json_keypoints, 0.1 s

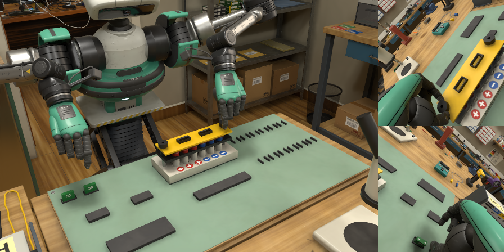R 449 -255 990, 8 0 -100, 100 1 8, 19, tips 15 23 125, 15 71 125, 6 44 74, -10 40 66, -22 39 59. L 474 126 988, -1 1 -100, -93 37 1, 8, tips 14 -30 124, 15 -63 125, 7 -44 64, -10 -41 57, -22 -41 52. Base. Camera 1207 -392 1475, -76 43 -49, 50 87 -3
{"right": {"points": [438.9, -255.7, 1109.8, 429.3, -255.5, 988.6, 468.5, -255.1, 991.9], "thumb": [15.1, 23.1, 124.5], "index": [15.5, 71.0, 125.2], "middle": [6.2, 43.8, 74.1], "ring": [-9.6, 40.3, 66.0], "little": [-21.7, 39.3, 59.1]}, "left": {"points": [474.3, 124.6, 1108.0, 460.6, 130.9, 988.2, 486.8, 120.6, 987.9], "thumb": [14.4, -30.3, 123.7], "index": [15.2, -63.2, 124.9], "middle": [6.8, -43.8, 64.2], "ring": [-9.5, -41.2, 57.2], "little": [-21.6, -40.9, 52.2]}, "base": [0.0, 0.0, 0.000]}

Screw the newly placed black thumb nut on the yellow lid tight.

{"right": {"points": [438.6, -256.4, 1109.8, 429.2, -256.2, 988.6, 468.1, -255.9, 991.8], "thumb": [15.0, 23.3, 124.5], "index": [15.4, 71.2, 125.5], "middle": [6.2, 43.9, 74.3], "ring": [-9.6, 40.4, 66.1], "little": [-21.5, 39.3, 59.1]}, "left": {"points": [473.9, 124.5, 1108.8, 466.4, 131.8, 988.9, 480.4, 117.5, 988.8], "thumb": [16.5, -43.3, 120.1], "index": [17.5, -48.4, 120.1], "middle": [6.8, -44.2, 63.4], "ring": [-10.5, -42.1, 56.6], "little": [-21.4, -41.3, 51.3]}, "base": [-0.2, 0.0, 0.000]}
